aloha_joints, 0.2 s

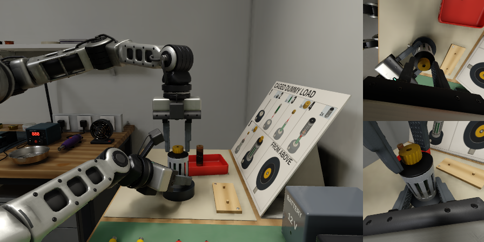R joints 56 36 -77 105 -159 33 47, 536 -2 45, 67 61 -42, 67 -74 0, 51. L joints 106 1 -109 56 -66 84 134, 536 1 125, 0 0 -100, 99 -10 0, 37. Torso joints 380. Camera 484 -568 319, 11 97 -22, 99 -11 -1
[1.846, 0.023, -1.910, 0.971, -1.157, 1.463, 2.346, 0.34, 0.976, 0.635, -1.336, 1.831, -2.777, 0.577, 0.813, 0.46, 0.380]

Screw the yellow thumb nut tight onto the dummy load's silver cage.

[1.870, 0.013, -1.958, 0.970, -1.107, 1.442, 2.797, 0.00, 0.977, 0.635, -1.337, 1.831, -2.776, 0.578, 0.812, 0.37, 0.379]
